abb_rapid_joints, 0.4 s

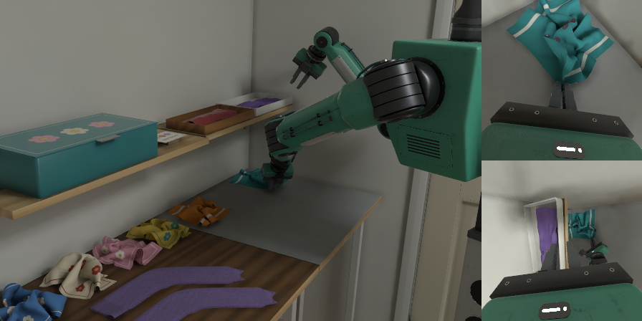R joints 56 11 -21 91 18 -105 -91, 760 -186 413, 60 1 -80, -73 -40 -55, 20. L joints 64 -3 -96 42 53 -36 35, 774 -98 24, 52 -28 -81, -47 -88 0, 5. Torso joints 738. Base. Camera -526 1200 689, 72 -63 -30, -65 -76 3
T_ROB_R: MoveAbsJ [56.4,10.9,-21.5,91.4,18.0,-105.3,-91.0], vmax, fine, tool0;
T_ROB_R: g_MoveTo 20.3;
T_ROB_L: MoveAbsJ [63.6,-3.3,-95.6,41.9,52.8,-36.0,35.2], vmax, fine, tool0;
T_ROB_L: g_MoveTo 4.9;
Set_torso [738.4];
Set_base [0.0,0.0,0.0];

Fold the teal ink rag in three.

T_ROB_R: MoveAbsJ [51.9,11.7,-21.1,94.6,18.8,-105.3,-89.7], vmax, fine, tool0;
T_ROB_R: g_MoveTo 17.3;
T_ROB_L: MoveAbsJ [64.0,2.8,-95.8,53.4,49.8,-41.0,40.4], vmax, fine, tool0;
T_ROB_L: g_MoveTo 6.4;
Set_base [0.0,-0.1,0.0];
